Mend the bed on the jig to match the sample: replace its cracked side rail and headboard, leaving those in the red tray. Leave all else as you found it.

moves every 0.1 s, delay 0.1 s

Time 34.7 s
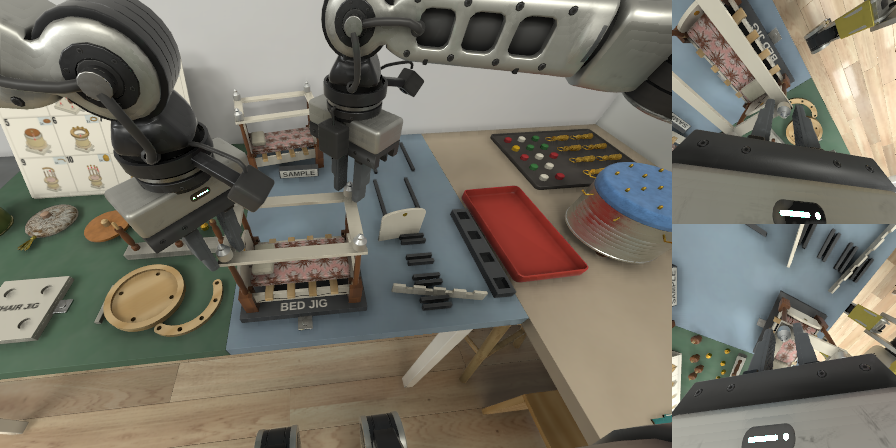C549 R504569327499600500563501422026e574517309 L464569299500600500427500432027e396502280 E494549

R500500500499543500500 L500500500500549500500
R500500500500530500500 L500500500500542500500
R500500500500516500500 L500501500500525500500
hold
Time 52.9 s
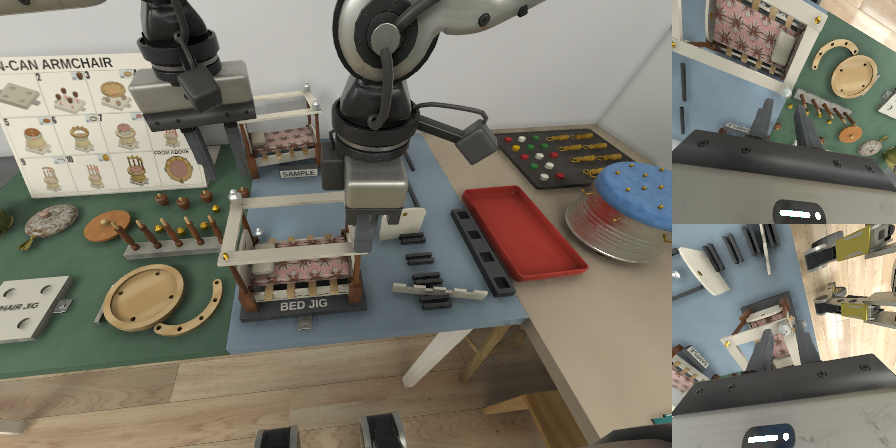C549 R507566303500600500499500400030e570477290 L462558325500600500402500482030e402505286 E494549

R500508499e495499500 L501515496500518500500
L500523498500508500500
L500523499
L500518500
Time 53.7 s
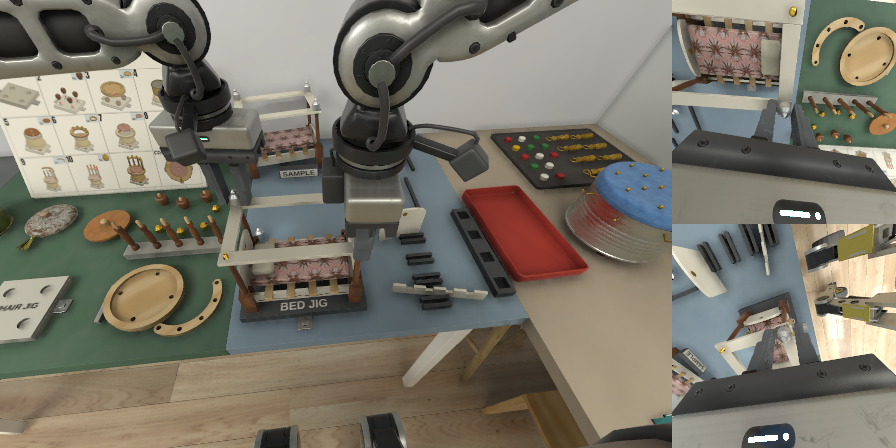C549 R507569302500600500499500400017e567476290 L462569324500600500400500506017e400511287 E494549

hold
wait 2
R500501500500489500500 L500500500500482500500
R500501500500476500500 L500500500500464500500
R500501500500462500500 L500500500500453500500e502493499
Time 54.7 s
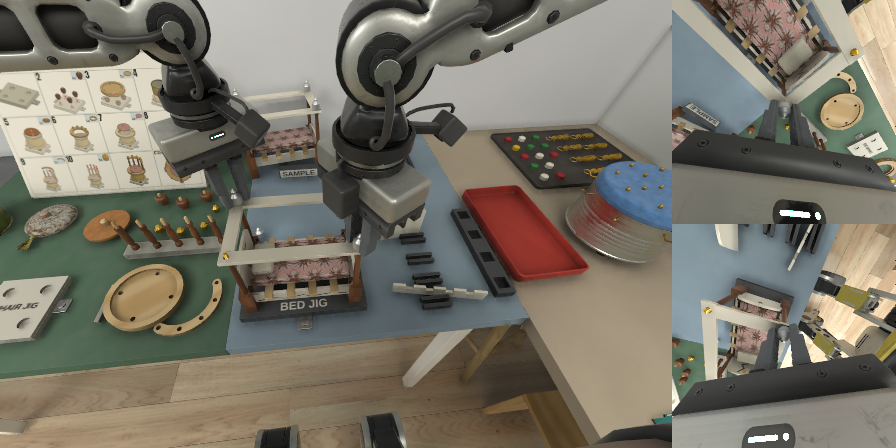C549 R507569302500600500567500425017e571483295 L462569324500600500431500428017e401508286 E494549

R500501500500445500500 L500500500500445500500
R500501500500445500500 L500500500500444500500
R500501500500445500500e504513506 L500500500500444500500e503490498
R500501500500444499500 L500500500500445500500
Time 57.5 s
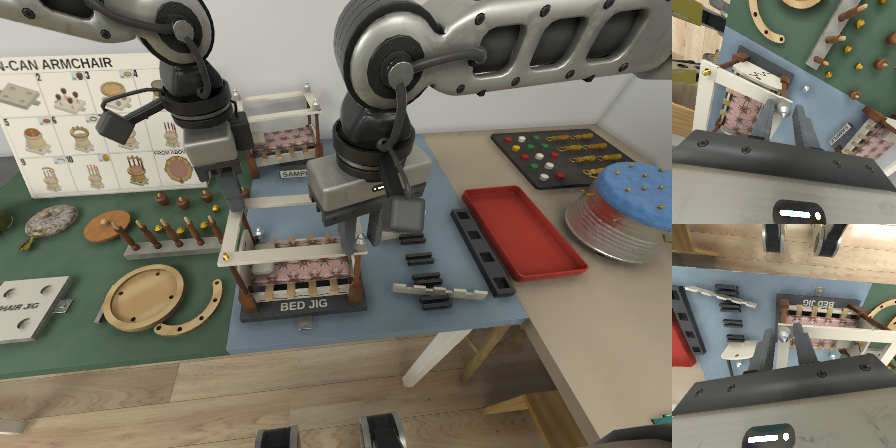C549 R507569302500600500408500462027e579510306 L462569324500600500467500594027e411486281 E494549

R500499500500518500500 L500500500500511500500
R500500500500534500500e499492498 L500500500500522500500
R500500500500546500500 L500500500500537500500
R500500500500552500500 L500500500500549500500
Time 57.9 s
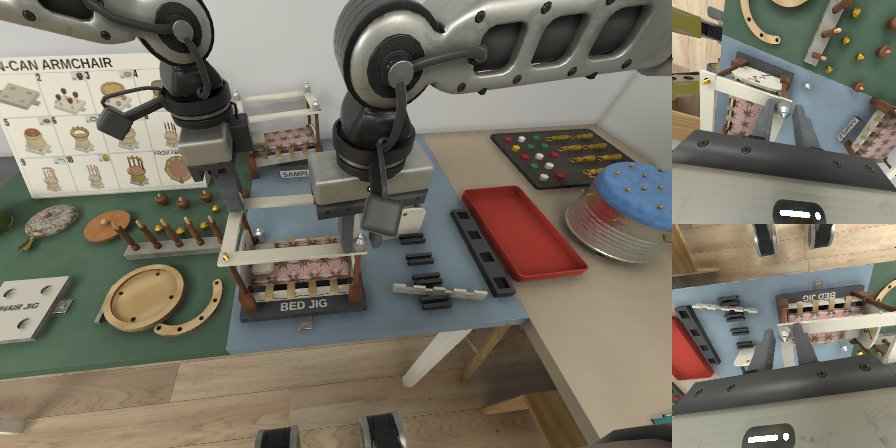C549 R507569302500600500401500488027e579508306 L462569324500600500483500599027e410487281 E494549

R500500500500555500500 L500500500500554500500
R499500500500556500500e499489497 L500500500500556500500
R500500500500555500500 L500500500500556500500
R500500500500555500500 L500500500500555500500
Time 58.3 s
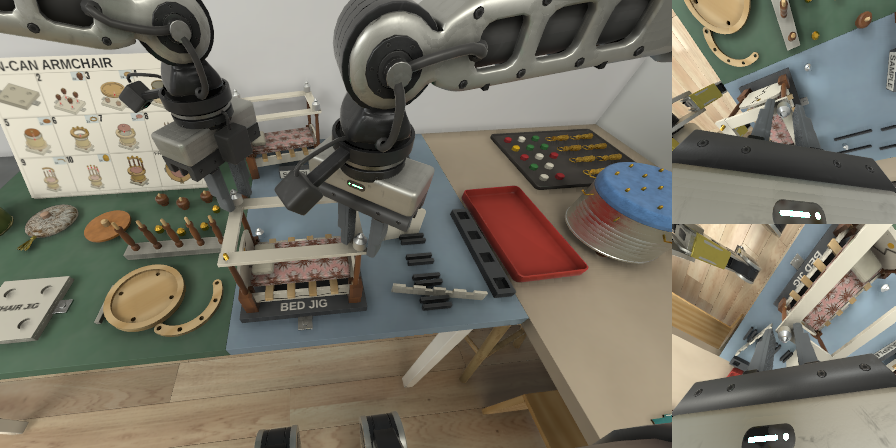C549 R507569302500600500423500564027e578505305 L462569324500600500558500582027e407493283 E494549

R500500500500555500500e499489496 L500501500500555500500e495509502
R500500500500556500500 L500501500500555500500
R500500500500556500500 L500500500500556500500
R500500501500555501500e498488495 L500500500500556500500
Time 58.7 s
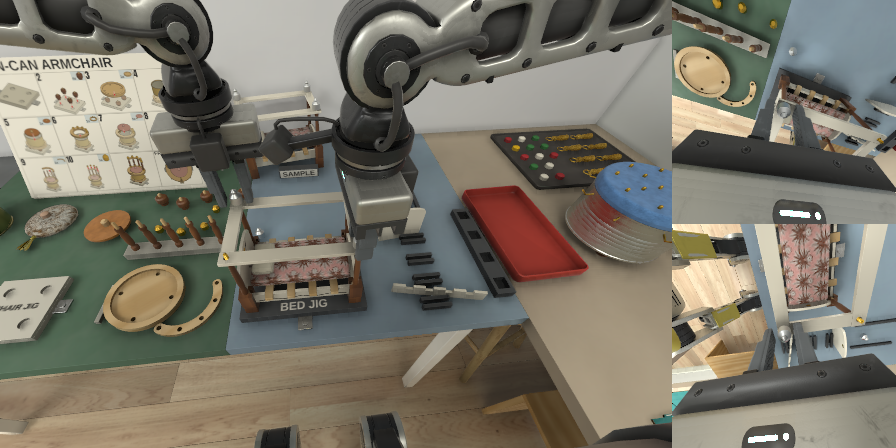C549 R507569302500600500495500600027e577500303 L462569324500600500599500512027e404497284 E494549

R500500500500555500500 L500500500500555500500
R500500499500555500500 L500500500500555500500
R500500500500556500500 L500500500500555500500e498507501
R500500500500556500500e496486493 L500500500500555500500
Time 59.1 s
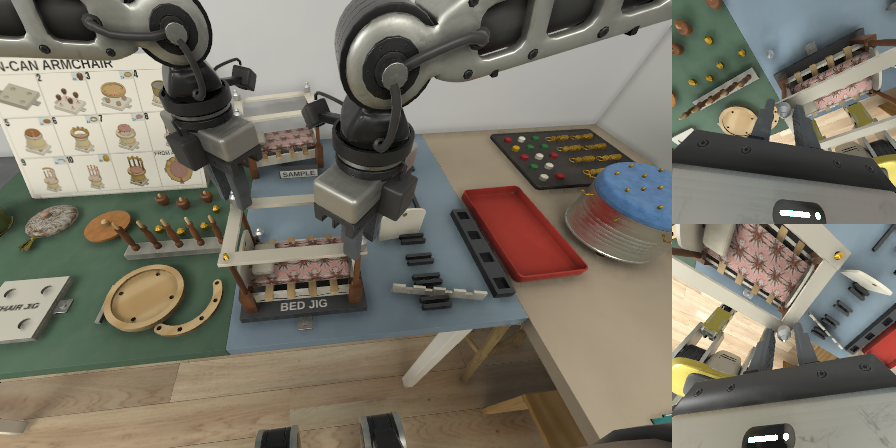C549 R507569302500600500571500571027e576495301 L462569324500600500575500434027e402502285 E494549

R499500500500555500500 L500500500500556500500
R500499500500555500500 L500500500500556500500
R500500500500555500500 L500500500500555500500
R500500500500555500500e493484491 L500500500500555500500e498505502
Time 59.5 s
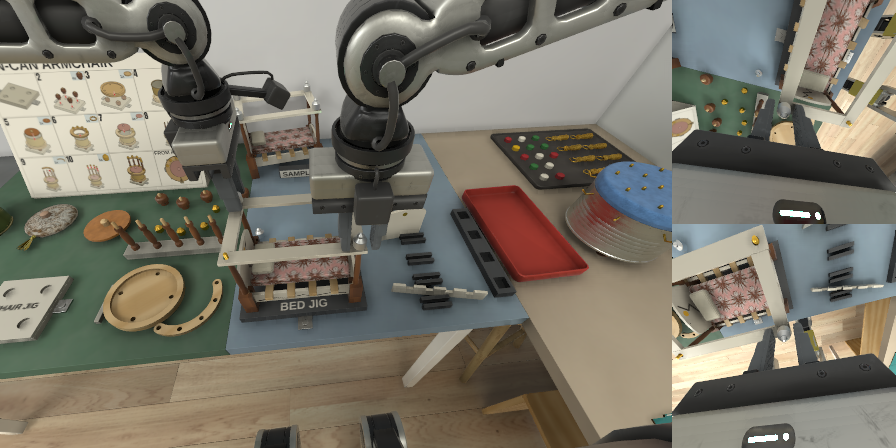C549 R507569303500600500600500495027e575489298 L462569324500600500502500400027e401505286 E494549

R500500500500556500500 L500500500500556500500
R500500500500556500500 L500500500500556500500
R500500500500555500500 L500500500500555500500
R500500500500553500500 L500500500500554501500e501504502
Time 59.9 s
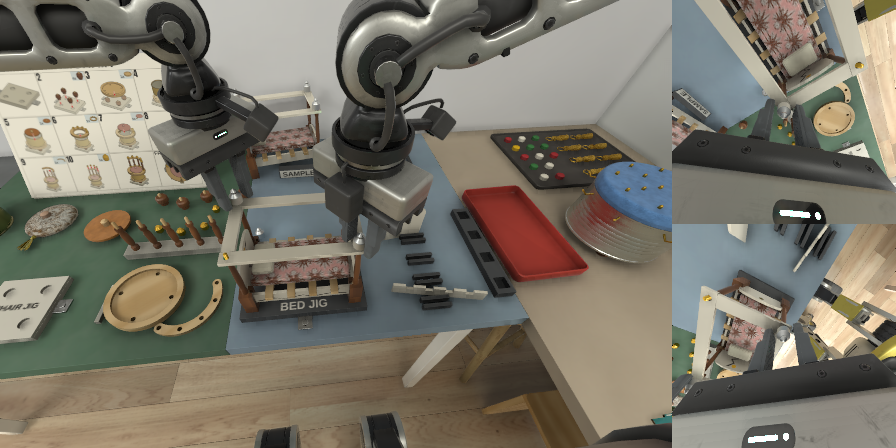C549 R507569302500600500563500422027e571483295 L462569324500600500427501432027e400508286 E494549

R500500500500543500500 L500500500500550501500
R500500500500530500500e492488491 L500500500500542500500
R500500500500516500500 L500501500500524500500
L500501500500508500500
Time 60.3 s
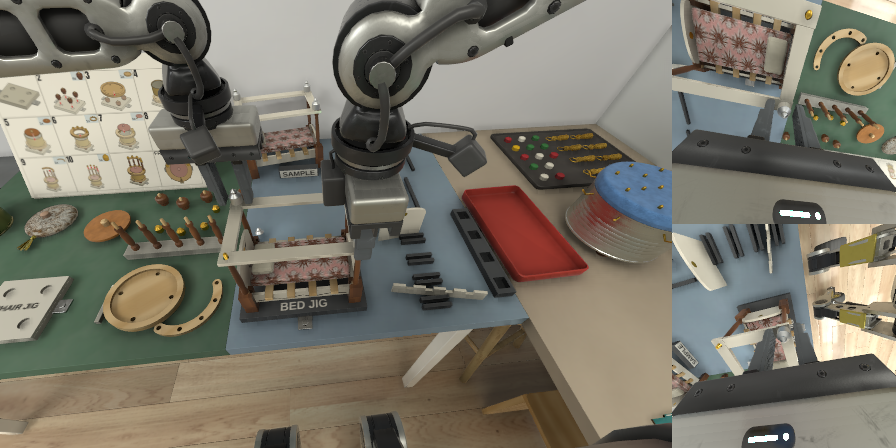C549 R507569302500600500504500400027e567477291 L462569324500600500400500498027e400511287 E494549

L500500500
R500500500500499500473 L500500500500500500473
hold
hold
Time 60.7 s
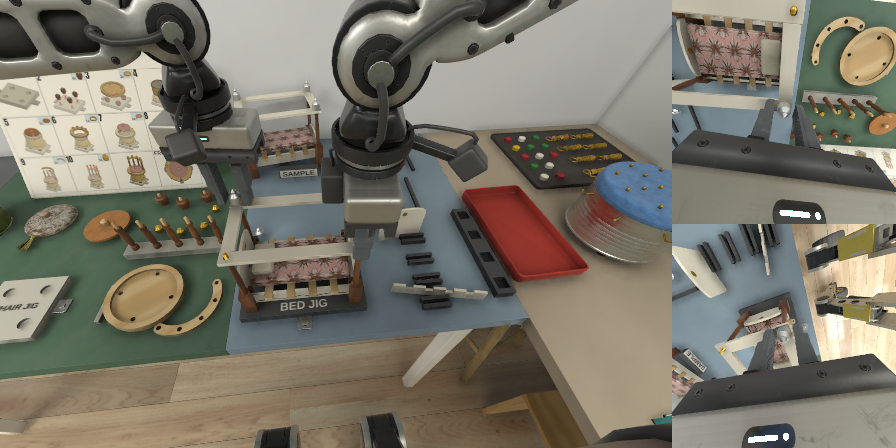C549 R507569302500600500499500400027e567476290 L462569324500600500400500506025e400511287 E494549

hold
R500500500500498500500 L500500500500497500500
R500500500500489500500 L500500500500483500500
R500500500500478500500 L500500500500466500500
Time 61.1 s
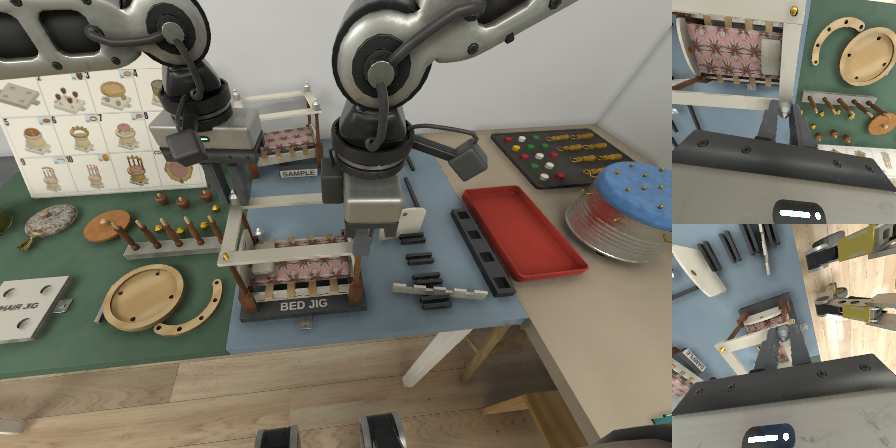C549 R507569302500600500500500400016e567476290 L462569324500600501400500504017e400511287 E494549

R500500500500463500500 L500500500500454500500e502492499
R500500500500451500500 L500500500500448500500
R500500500500446500500 L500500500500445500500
R500500500500445500500 L500500500500444500500
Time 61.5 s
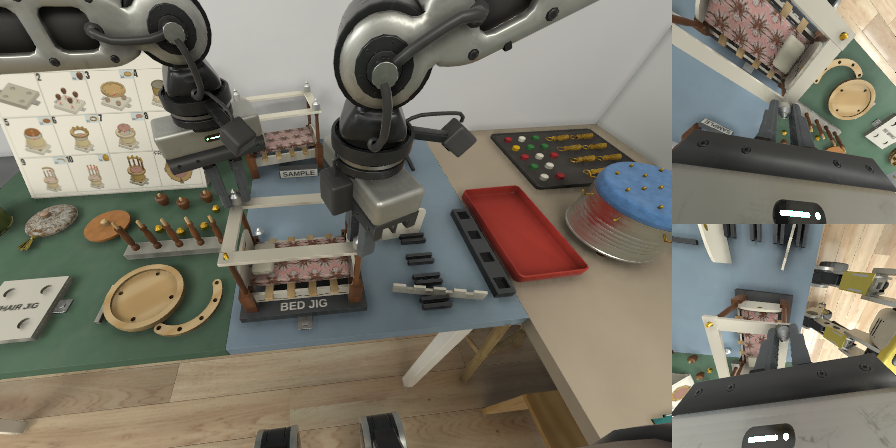C549 R507569302500600501550500414016e570481294 L462569324500600500417500444017e401508286 E494549

R500500500500445500500e507514508 L500500500500444500500e502492498
R500500500500445500500 L500500500500445500500
R500500500500445500500 L500500500500445500500
R500500500500444500500 L500500500501445500500
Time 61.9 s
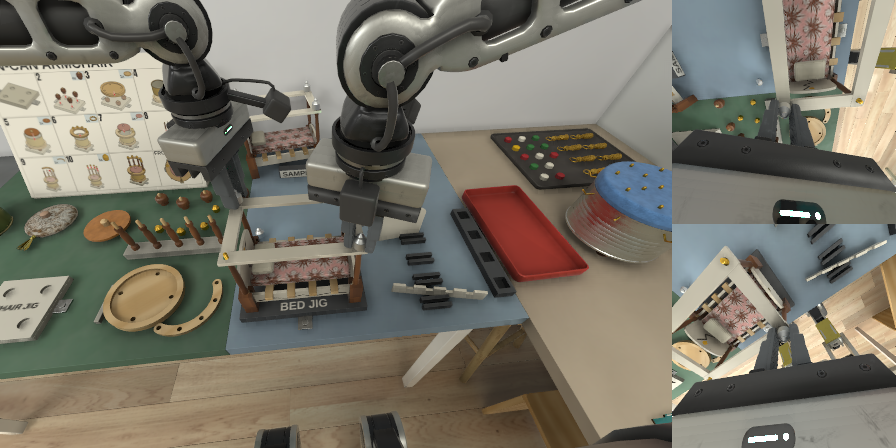C549 R507569302500600501599500489016e575489298 L462569324500600500496500400017e402505286 E494549

R500500500500444500500e504512506 L500500500501444500500e502490497
R500500500500445500500 L500500500500444500500
R500500500500445500500 L500500500500445500500
R500500500500445500500 L500500500501445500500
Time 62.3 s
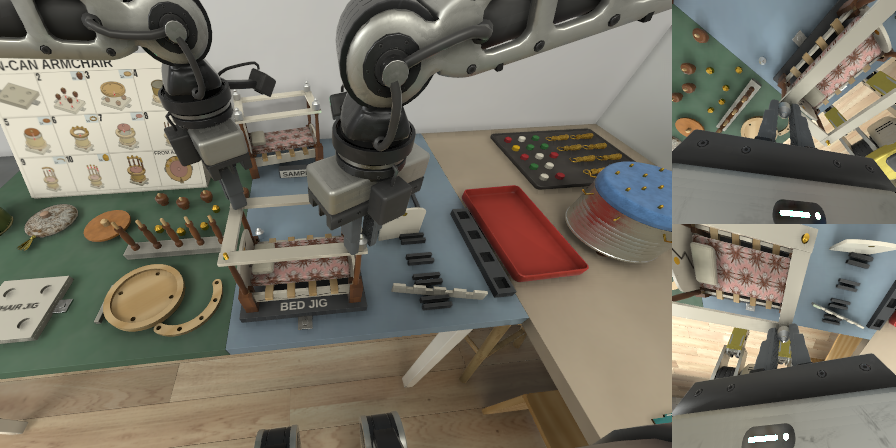C549 R507569302499600500581500559016e576494301 L462569324500600500564500423017e402502285 E494549

R500500500500445500500e502510505 L500500500501444500500e504488497
R500500500500444500500 L500500501500444500500
R500500500500444500500 L500500501500445500500
R500500501500445500500 L500500500500445500500
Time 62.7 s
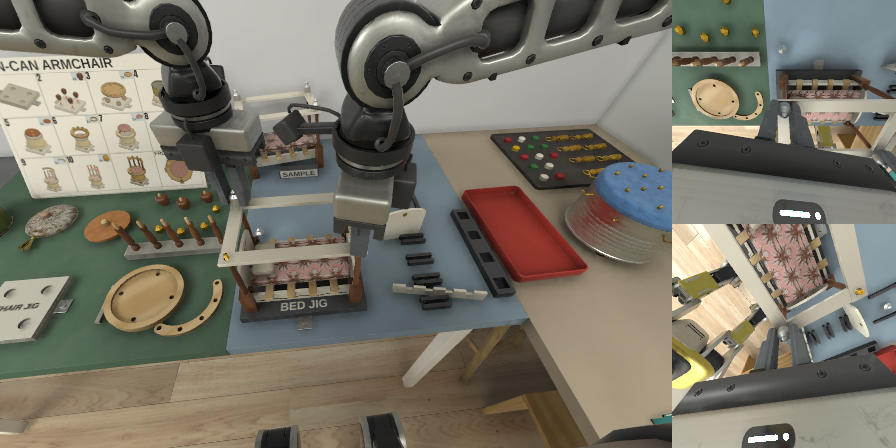C549 R507569302500600500511500599016e577499303 L462569324500600500600500496017e404498284 E494549

R500500500500445500500e501508503 L500500500500445500500e506488497
R500500500501444500500 L500500500500445500500
R500500500501444500500 L500500500500444500500
R500500500500445500500 L500500500500444500500
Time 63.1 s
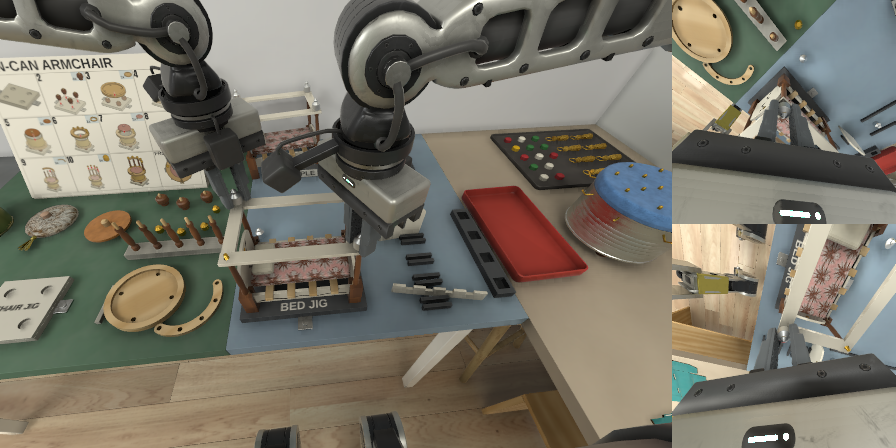C549 R507569302500600500433500575016e578504304 L462569324500600500570500571017e406494283 E494549

R500500500500445500500e501508502 L500500500500445500500
R500500500500445500500 L500500500500447500500e511486496
R500500500500450500500 L500500500500457500500
R500500500500459500500 L500500500500470500500
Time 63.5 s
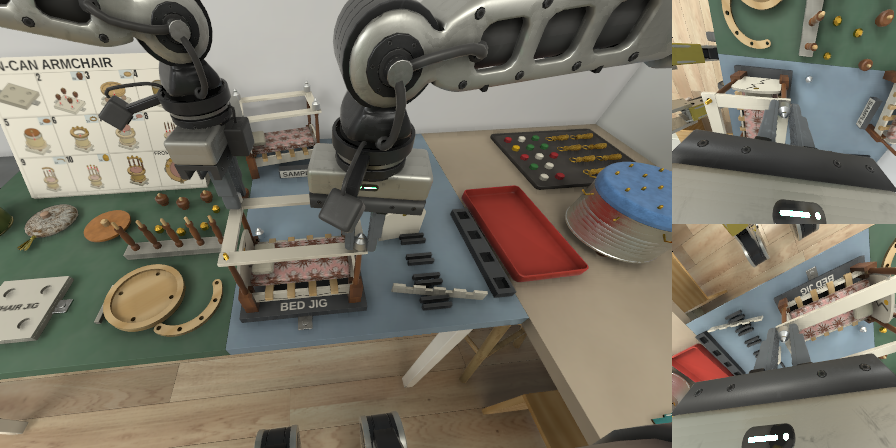C549 R507569302500600500400500501016e579508306 L462569324500600500495500600017e409488281 E494549

R500500500500476500500 L500500500500484500500
R500500500500491500500
hold
hold
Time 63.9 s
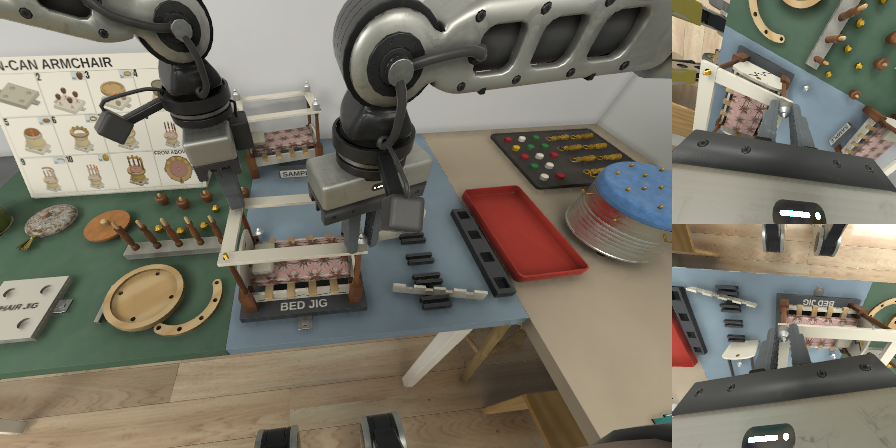C549 R507569302500600500407500462016e579510306 L462569324500600500467500594017e411486281 E494549

R500500500500500500510 L500500500500500500510
hold
hold
hold
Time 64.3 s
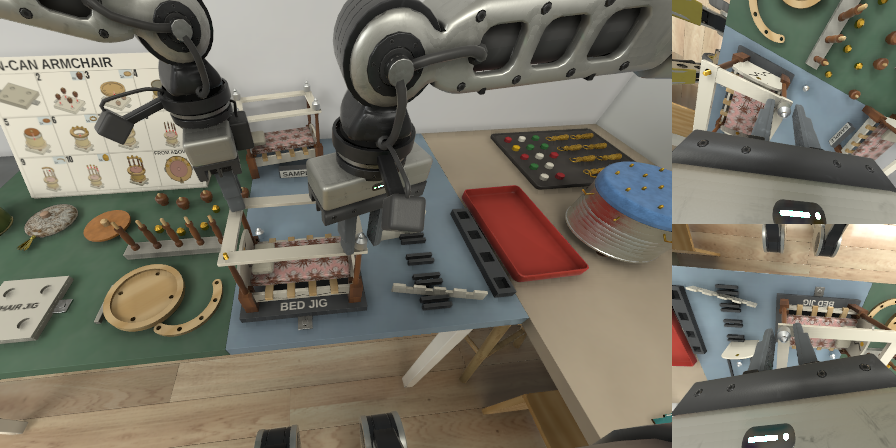C549 R507569302500600500408500462026e579510306 L462569324500600500467500594027e411486281 E494549

R500500500500503500500 L500500500500502500500
R500500500500518500500 L500500500500511500500
R500500500500534500500e499492498 L500500500500522500500
R499500500500546500500 L500500500500537500500
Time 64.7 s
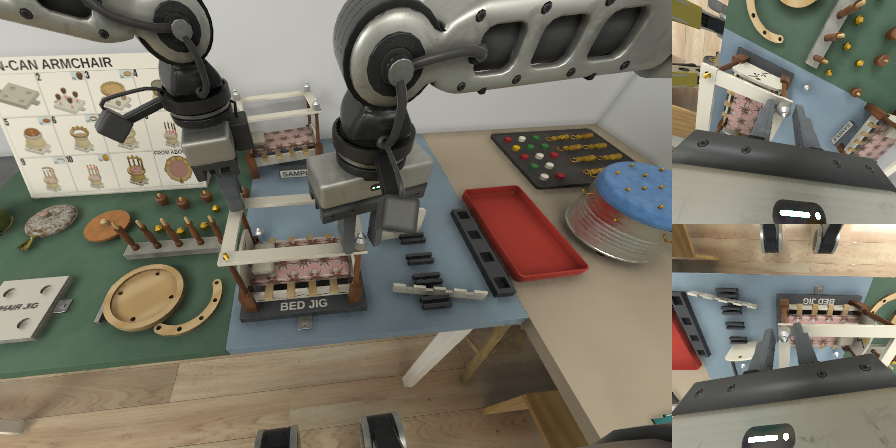C549 R507569302500600500404500473026e579510306 L462569324500600500474500596027e410487281 E494549

R499500500500553500500 L500500500500549500500
R500500500500555500500e500490497 L500500500500554500500
R500500500500555501500 L500500500500555500500
R500500500500555501500 L500500500500556500500
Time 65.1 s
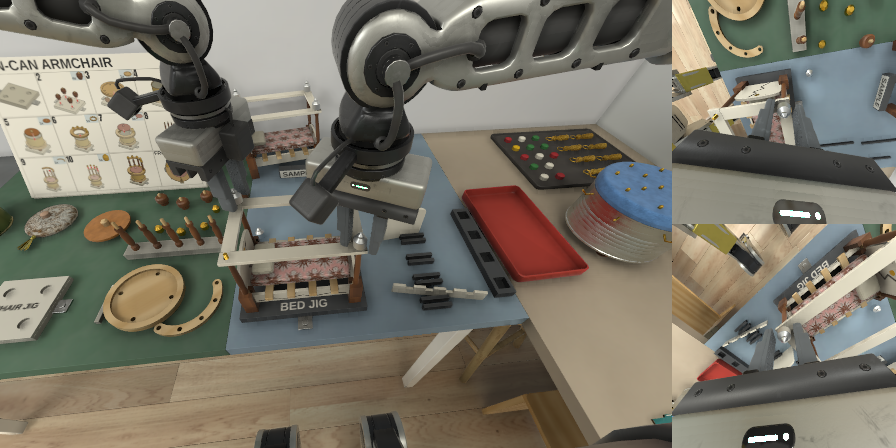C549 R507569302500600500411500546026e578505305 L462569324500600500539500592027e407491282 E494549

R500500500500556500500e499490497 L500500500500556500500
R500500500500556500500 L500500500500555500500
R500500500500555500500e498488496 L500500500500555500500e496508502
R500500500500555500500 L500500500500556500500
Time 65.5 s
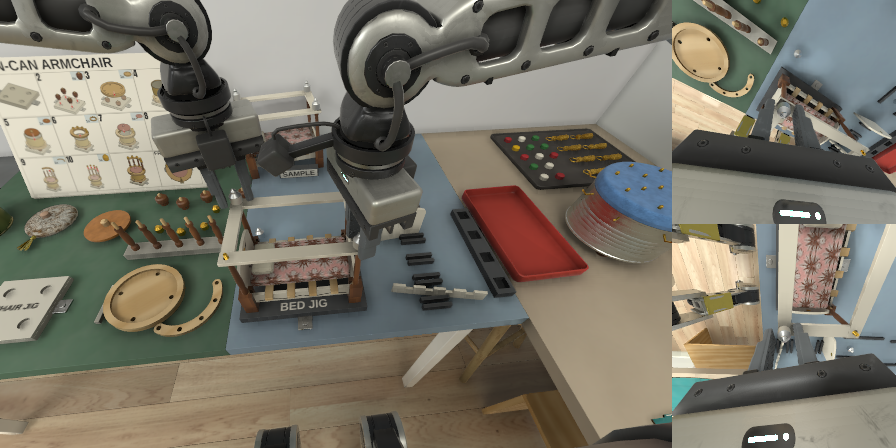C549 R507569303500600500475500597026e578501304 L462569324500600500595500532027e404497284 E494549

R500499500500555500500 L500500500500556500500
R500500500500556500500e498488495 L500500500500555500500
R500500500500556501500 L500500500500555500500
R500500500500555500500 L500500500500555500500e497507501
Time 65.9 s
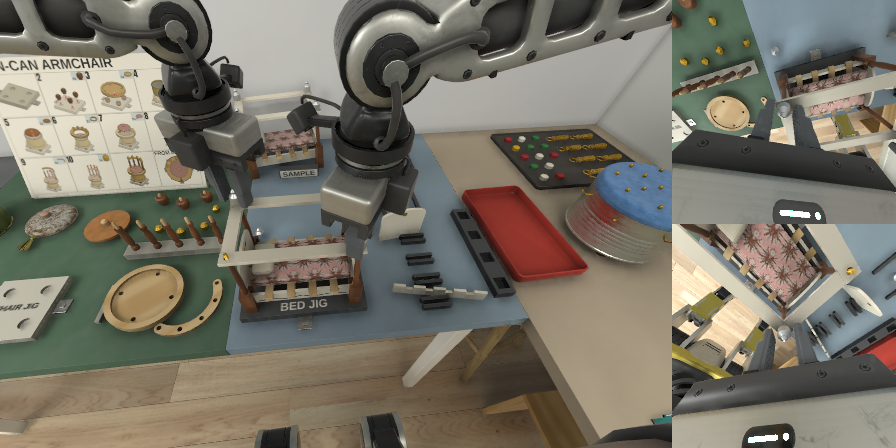C549 R507569302500600500555500584026e577496302 L462569324500600500587500451027e403501285 E494549

R500500500500555500500 L500500500500555500500
R500500500500555500500e495485493 L500500500500556500500
R500500500500555500500 L500501500500556500500
R500500500500556500500 L500500500500555500500
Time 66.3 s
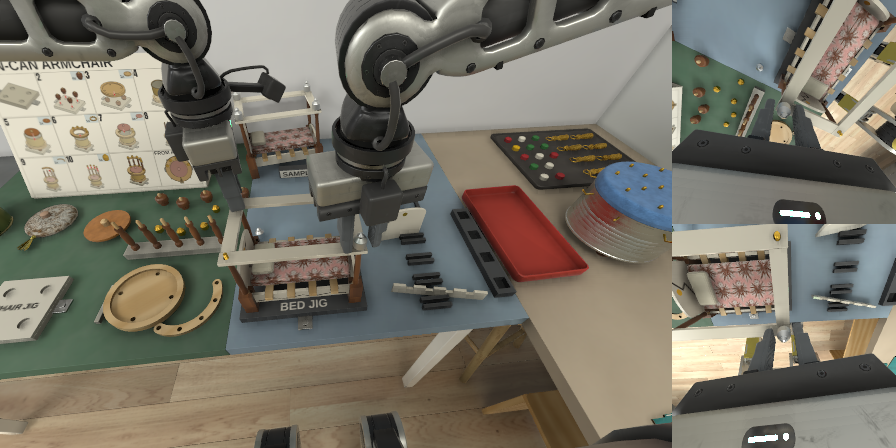C549 R507569302500600500599500516026e575491299 L462569324500600500522500403027e401505286 E494549

R500500500500556500500 L500500500500555500500e499505501
R500499500500555500500e493483490 L500500500500556500500
R500499500500555500500 L500500500500556500500
R500500500500555500500 L500500500500555500500
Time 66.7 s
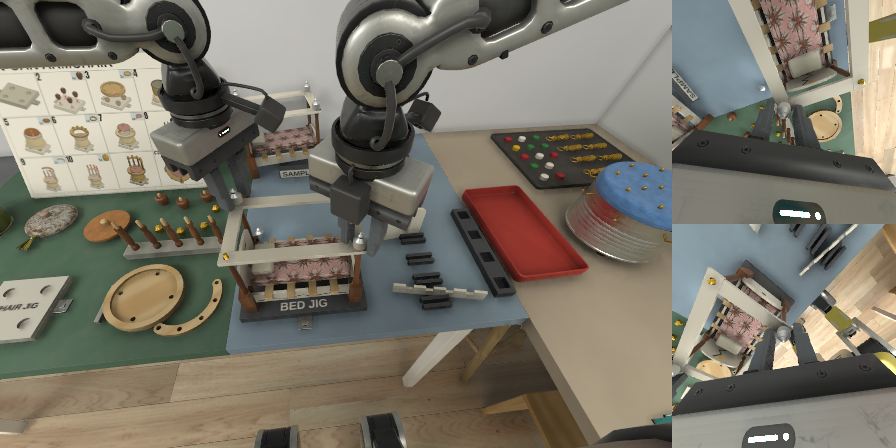C549 R507569302500600500578500437026e572484296 L462569324500600500443500418027e401507286 E494549

R500500500500553500500 L500500500500554500500
R500500500500543500500 L500500500500550500500e500503501
R500500500500530501500e493488491 L500500500500542501500
R500500500500516501500 L500500500500525501500
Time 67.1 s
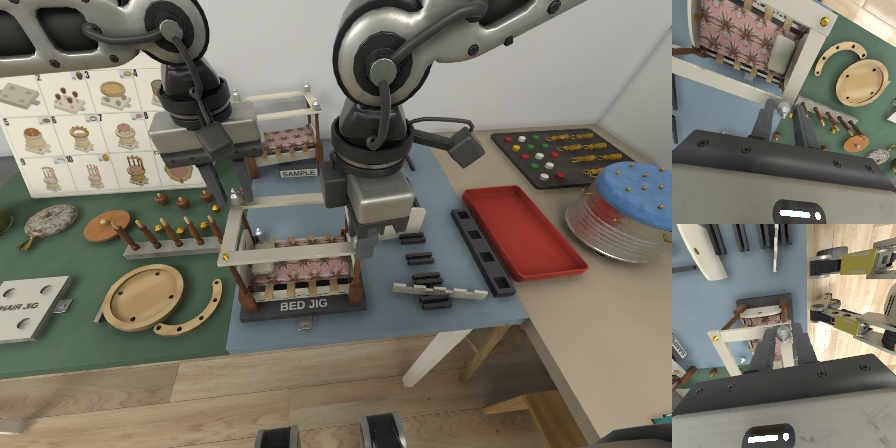C549 R507569303500600500513500401026e568478291 L462569324500600500401500484027e400510287 E494549

hold
hold
R500500500500499500473 L500500500500500500473
hold
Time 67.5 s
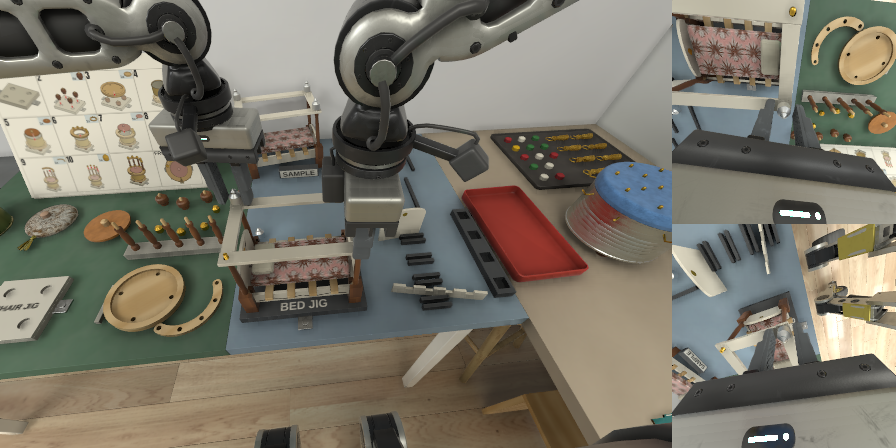C549 R507569303499600500499500400026e567476290 L462569324499600500400499506027e400511287 E494549

hold
hold
R500500500500499500500 L500500500500497500500
R500500500500490499500 L500500500500482499500
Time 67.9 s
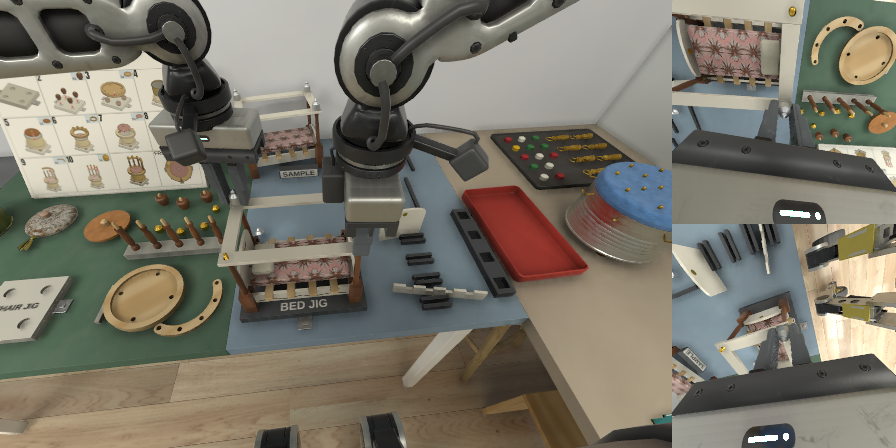C549 R507569303499600500500500400017e567476290 L462569324499600500400499506017e400511287 E494549

R500500500500477499500 L500500500500466499500
R500500500500463500500 L500500500500454500500
R501500500500451500500 L501500500500448500500e502493499
R501500500500446500500 L501500500500445500500
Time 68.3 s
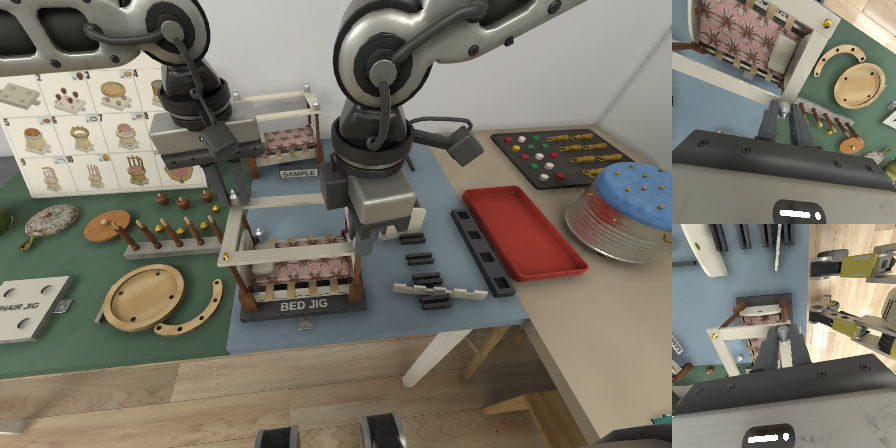C549 R507569303500600500541500409017e570481293 L462569324500600500412500453017e401509287 E494549

R500500500500445500500 L500500500500444500500
R500500500500445500500 L500500500500444499500
R500500500500445500500 L500500500501445499500e502491498
R500500500500444500500 L500500500501445500500
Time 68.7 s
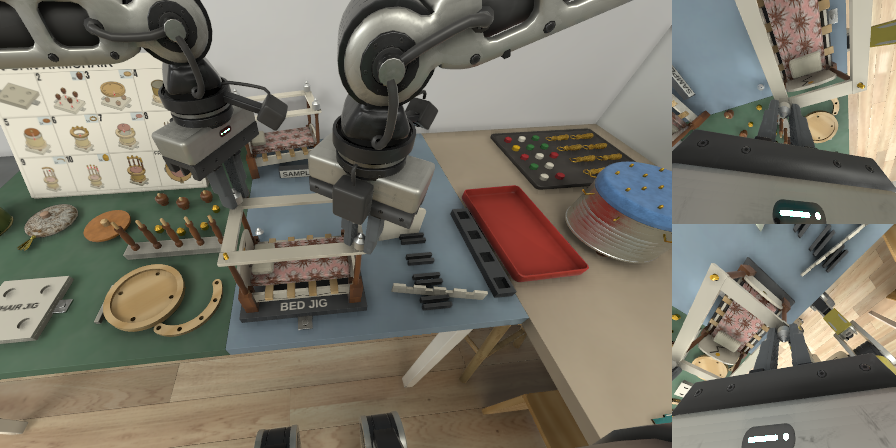C549 R507568302499600500591501459017e574487297 L462569324500600500466500406017e401507286 E494549

R500500500500444500500e503511506 L500500500500445500500
R500500500500445500500 L500500501500444500500
R500500500501445500500 L500500500500444500500
R500500500500445500500 L500500500500445500500e504490498
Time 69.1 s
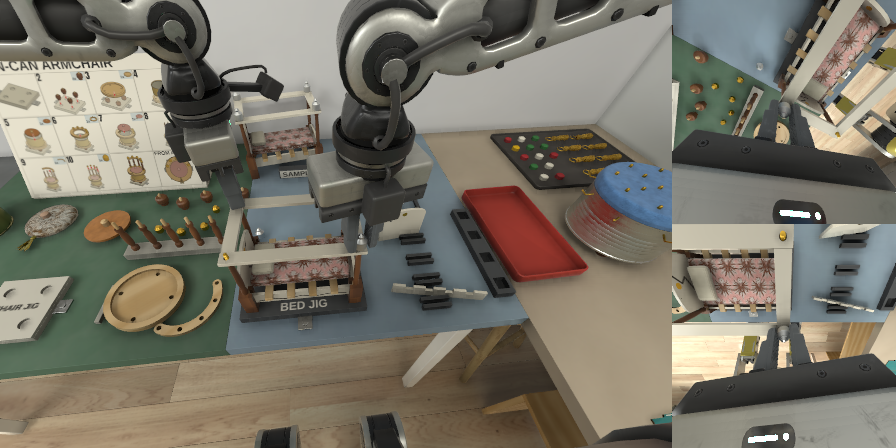C549 R507569302500600500591500541017e576492300 L462569324500600500547500412017e402504285 E494549

R500500500500445500500 L500500500500445500500
R500500500500444500500 L500500500500444501500
R500500500500444500500e501509504 L500500500500444501500
R500500500500445500500 L500500500500445500500
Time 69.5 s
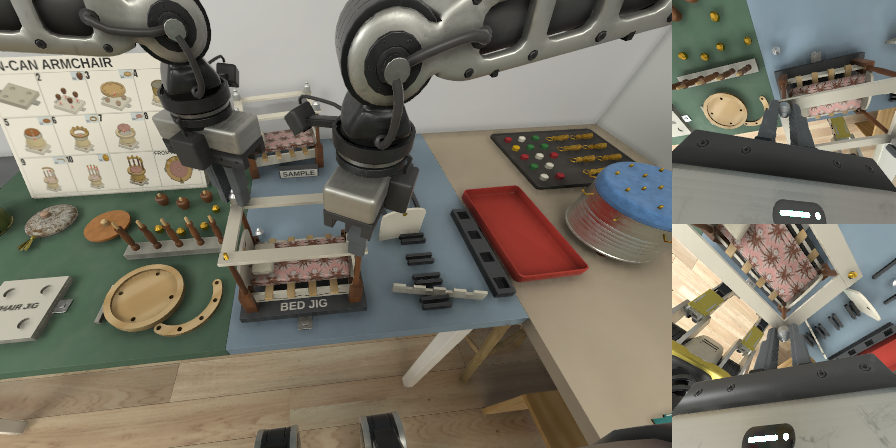C549 R507568302500600500531500595017e577499302 L462569324500600500597500475017e403500285 E494549

R500500500501445500500 L499500500500445500500
R500500500500444500500 L500500500500445501500e506488497
R500500500500444500500 L500500500500444501500
R500500500500445500500e501507502 L500500500500444500500
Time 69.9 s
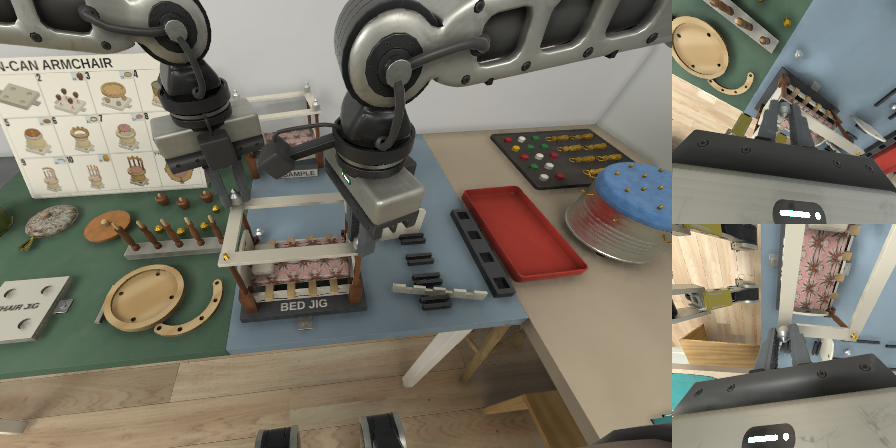C549 R507569302500600500450500587017e578503304 L462569324500600500583500555017e405496283 E494549

R500500500500445500500 L499500500500445500500
R500500500500445500500 L500500500500445500500e509486496
R500500500500445500500 L500500500500447500500
R500500500500450500500 L500500500500457500500
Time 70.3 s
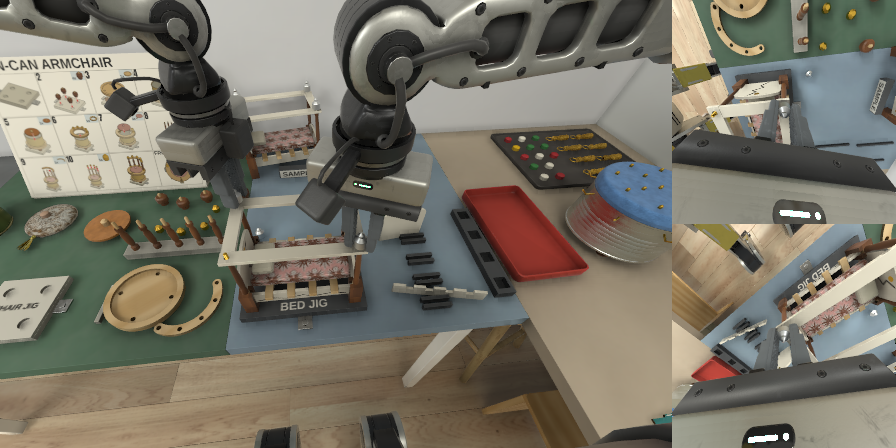C549 R507568302500600500402500522017e579507305 L462568324500600500515500599017e408490282 E494549

R500500500500458500500e500504501 L500500500500470500500
R500500500500475500500 L500500500500484500500
hold
hold
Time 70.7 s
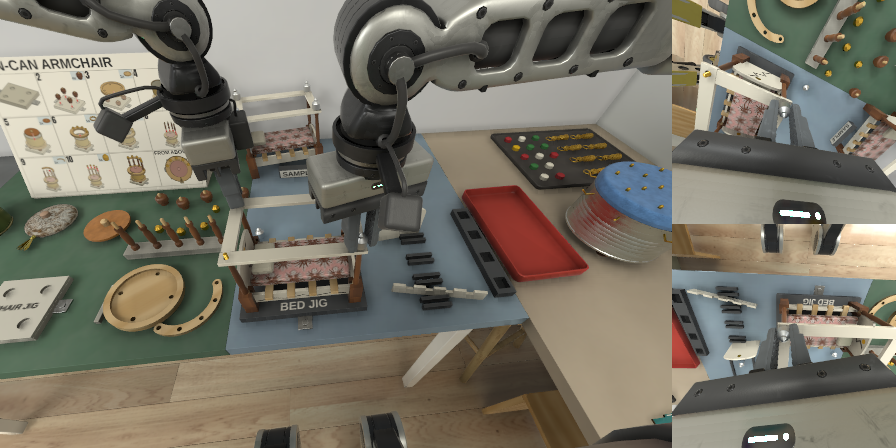C549 R507568302500600500407500463017e579509306 L462568324500600500468500595017e410487281 E494549

hold
R500500500500500500510 L500500500500500500510
hold
hold
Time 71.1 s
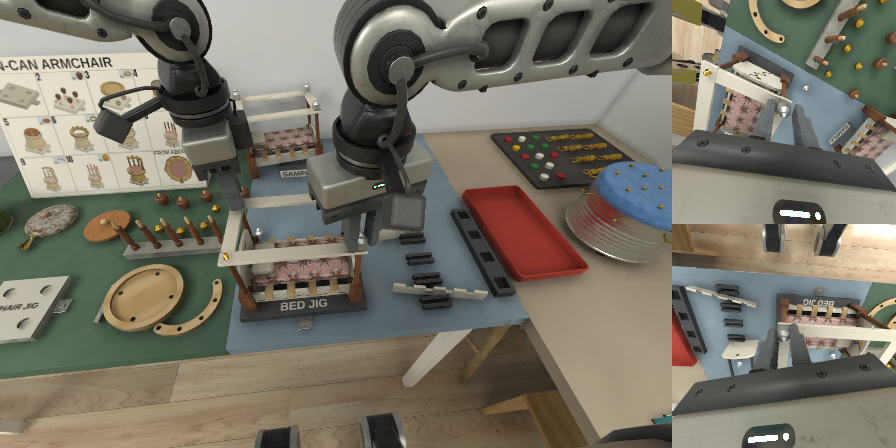C549 R507568302500600500407500462026e579509306 L462568324500600500467500594027e410487281 E494549

hold
R499500500500510500500 L500500500500506500500
R499500500500526500500 L500500500500516500500
R500500500500541500500 L500500500500530500500
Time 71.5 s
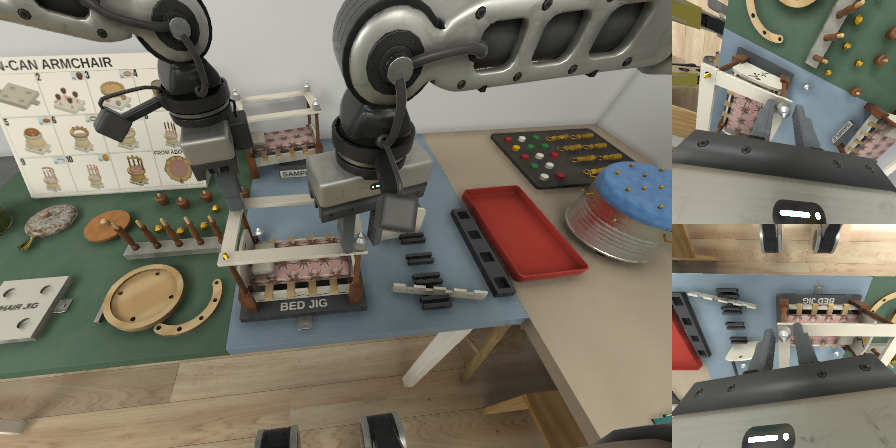C549 R506568302500600500404500473027e579509306 L462568324500600500474500596027e410487281 E494549

R500500500500550500500 L500500500500544500500
R500500500500554500500e500490497 L500500500500552500500
R500500500500555500500 L500501500500555501500
R500500500500555501500 L500500500500555501500
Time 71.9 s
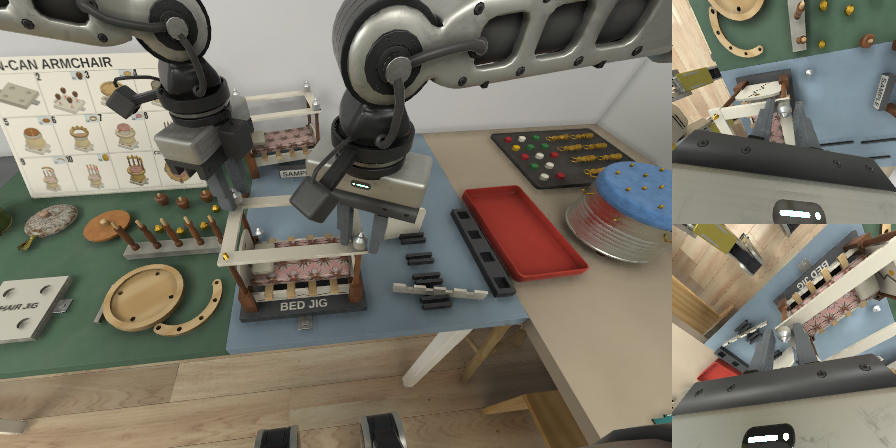C549 R507568303500600500411500546027e578506305 L462568324500600500539500592027e407491282 E494549

R500500500500555501500e500489496 L500500500500555500500e495509503
R500500500500556500500 L500500500500556500500
R500500500500556500500 L500500500500556500500
R500500500500555500500e498489496 L500501500500555500500
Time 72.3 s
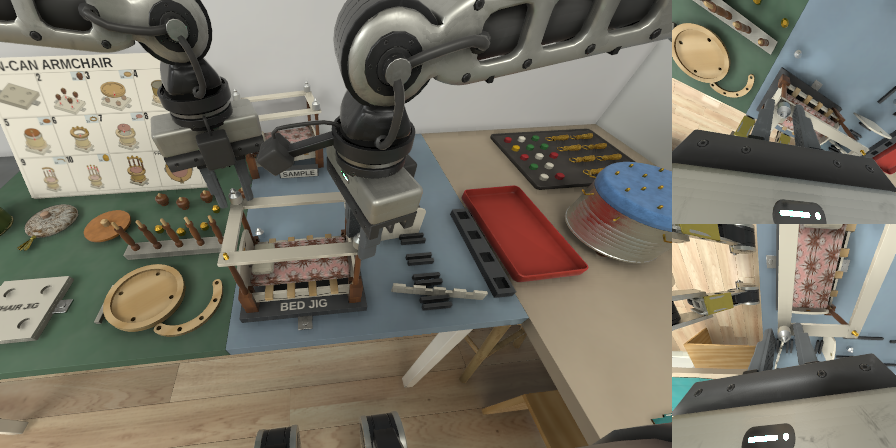C549 R507569303500600500485500599027e578501303 L462569324500600500598500522027e404497284 E494549

R500500500500555500500 L500500500500555500500
R500500500500556500500 L500500500500556500500e498507502
R500500500500556500500 L500500500500556500500
R500500500500555500500e497486494 L500500500500555500500
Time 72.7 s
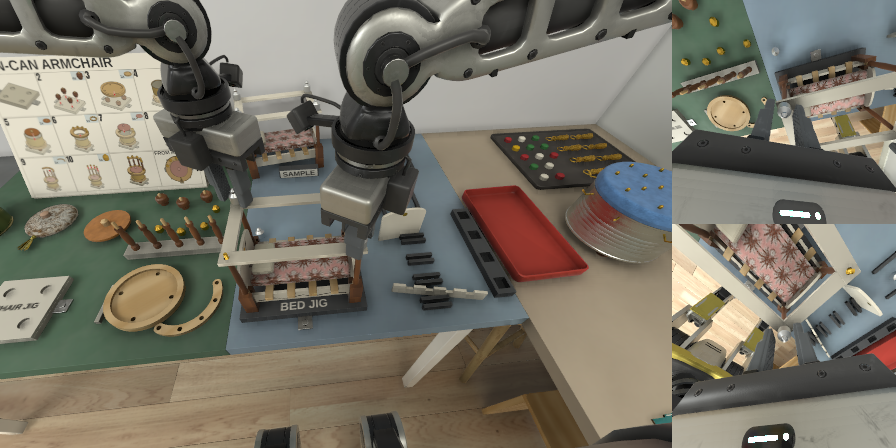C549 R507568302500600500555500584027e577497302 L462569324500600500587500451027e403500285 E494549

R500500500500555501500 L500500500499555500500
R500500500500555500500 L500500500500555500500
R500500500500555500500 L500500500500555500500
R500500500500556500500e495484492 L500500500500556500500e499505501
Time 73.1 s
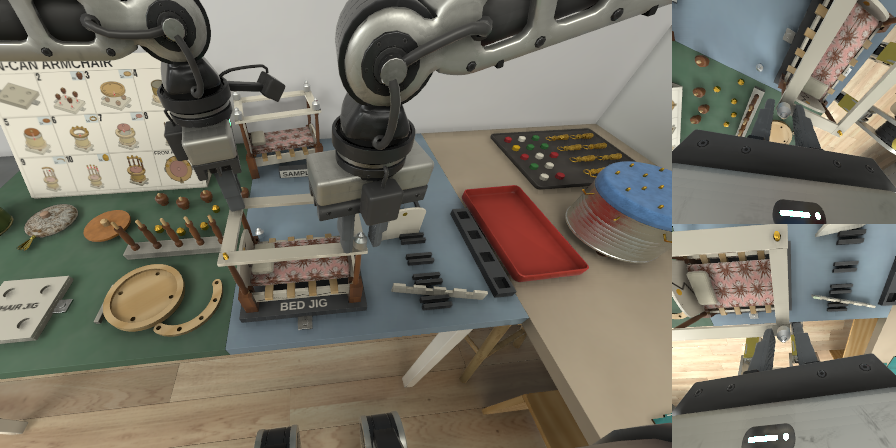C549 R507568302500600500599500516027e575492299 L462568324500600500523500403027e401505286 E494549

R500500500500556500500 L500500500500556500500
R500500500500555500500 L500500500500555500500
R500500500500555500500 L500501500500555500500
R500500500500555500500e492483489 L500500500500556500500e498505502
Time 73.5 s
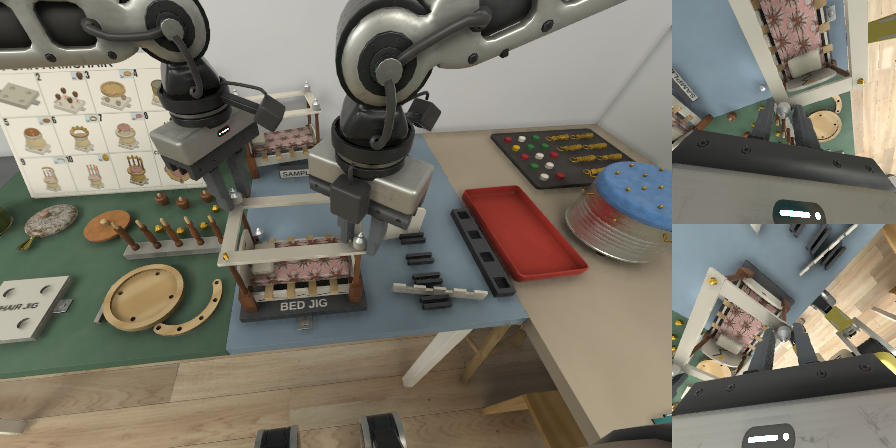C549 R507568303500600500578500437027e573485296 L462568324500600500443500418027e401508286 E494549

R500499500500555501500 L500500500500556500500
R500499500500549500500 L500500500500552500500
R500500500499537500500 L500500500500546500500
R500500500500522500500e494491493 L500500500500534500500
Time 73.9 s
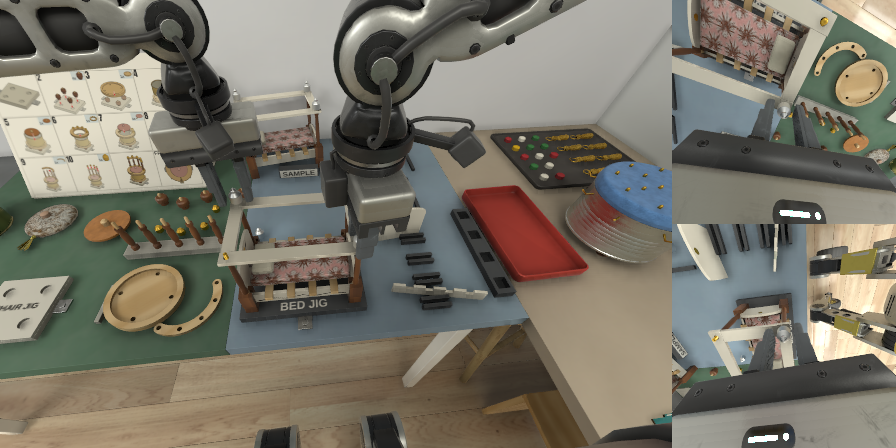C549 R507568303500600500513500401027e569478292 L462568324500600500401500484027e400511287 E494549

R500500500500509500500 L500500500500516500500
R500500500500502500500
hold
R500500500500500500473 L500500500500500500473
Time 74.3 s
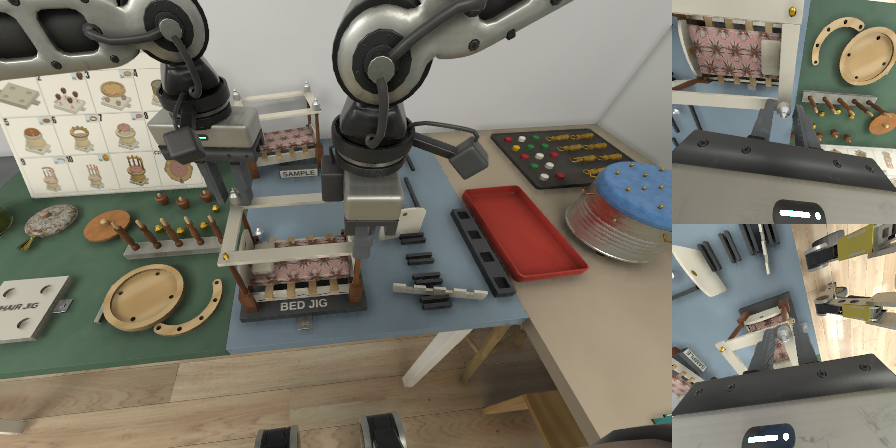C549 R507568303500600500499500400027e567476290 L462568324500600500400500506027e400512287 E494549

hold
hold
hold
R500500500500494500500 L500500500500490500500
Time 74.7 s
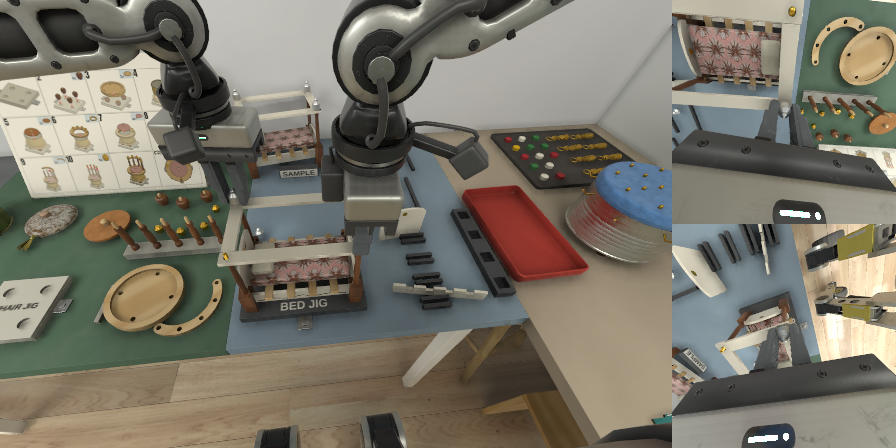C549 R507568303500600500499500400016e567476290 L462568324500600500400500506016e400512287 E494549

R500500500500484500500 L500500500500474500500e503493500
R500500500500470500500 L500500500500459500500
R500500500500456500500 L500500500500450500500
R500500500500448500500 L500500500500446500500
